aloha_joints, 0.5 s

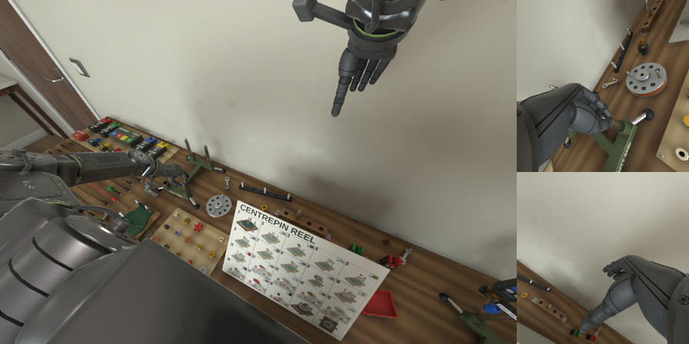R joints 145 7 -114 95 -72 68 -99, 471 59 1410, 0 0 -100, 100 0 0, 81, tips 13 -10 103, 18 89 104, 3 90 105, -11 90 102, -24 88 86. L joints 10 81 -52 72 149 -30 -86, 385 541 942, 0 0 -100, -89 45 0, 3, tips 13 -32 104, 19 -45 104, 6 -50 106, -8 -34 50, -18 -33 45. Torso joints 918. Base. Head 28 50. Camera 121 40 1583, 56 30 -77, 47 -88 0
[0.173, 1.422, -0.903, 1.261, 2.604, -0.518, -1.500, 0.03, 0.013, -0.032, 0.104, 0.019, -0.045, 0.104, 0.006, -0.050, 0.106, -0.008, -0.034, 0.050, -0.018, -0.033, 0.045, 2.537, 0.126, -1.983, 1.662, -1.265, 1.189, -1.731, 1.00, 0.013, -0.010, 0.103, 0.018, 0.089, 0.104, 0.003, 0.090, 0.105, -0.011, 0.090, 0.102, -0.024, 0.088, 0.086, 0.918, 0.000, 0.000, 0.000, 0.493, 0.873]

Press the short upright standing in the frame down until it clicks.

[0.178, 1.399, -0.902, 1.232, 2.595, -0.528, -1.506, 0.00, 0.014, -0.041, 0.101, 0.019, -0.045, 0.104, 0.005, -0.044, 0.103, -0.009, -0.036, 0.047, -0.018, -0.034, 0.044, 2.535, 0.123, -1.983, 1.659, -1.264, 1.190, -1.732, 1.00, 0.013, -0.010, 0.103, 0.018, 0.089, 0.104, 0.003, 0.090, 0.105, -0.011, 0.090, 0.102, -0.024, 0.088, 0.086, 0.918, 0.000, 0.000, 0.000, 0.494, 0.873]
